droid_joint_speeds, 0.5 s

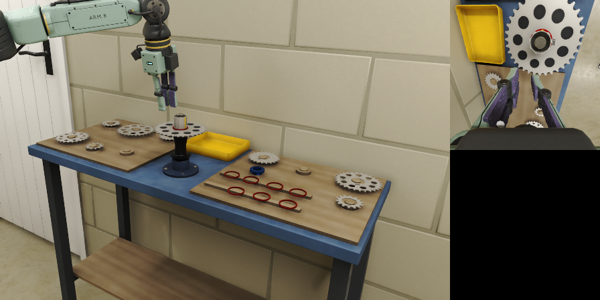R joints -29 109 88 68 -99 -92 48, 878 -64 181, 19 2 -98, -98 -4 -19, 21. Torso joints 619. Base. Camera 83 -711 424, 81 47 -35, 51 -86 3

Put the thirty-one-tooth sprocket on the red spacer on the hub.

[-0.55, -0.12, 0.06, 0.54, 0.45, 0.59, -0.16, 0.85, 0.001, 0.000, 0.000, 0.000]
